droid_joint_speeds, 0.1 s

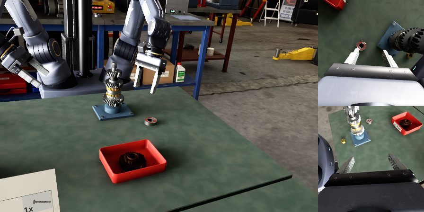R joints 28 10 4 101 33 69 70, 439 -259 966, 27 72 -64, 94 -35 0, 105. L joints -32 33 -27 83 8 62 123, 533 100 936, 12 -24 -96, -88 -47 0, 71. Torso joints 402. Base. Camera 1486 -346 1362, -79 43 -43, 43 90 10

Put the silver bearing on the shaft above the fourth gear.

[0.00, -0.01, 0.00, 0.01, 0.00, 0.00, 0.00, 0.05, 0.10, 0.73, -0.14, -0.64, -0.20, 0.34, 0.22, 0.35, 0.000, 0.000, 0.000, 0.00]
